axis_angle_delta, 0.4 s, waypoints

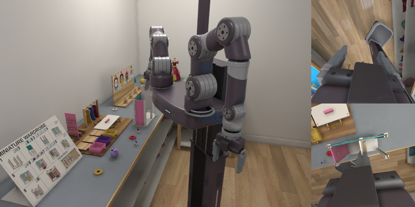R -44 -663 278, 20 -19 -96, -70 -72 0, 3. L 43 375 289, 0 -1 -100, 33 -94 1, 94. Base. Camera 616 983 867, -38 -85 -38, -91 41 -1

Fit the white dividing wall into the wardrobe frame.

right position: 0.0 -0.1 -6.1; rotation: -0.65 -0.19 -0.74 0.5; gripper: 0.0
left position: 0.0 0.0 0.0; rotation: 0.39 0.92 0.01 0.1
base: 0.0 0.0 0.0
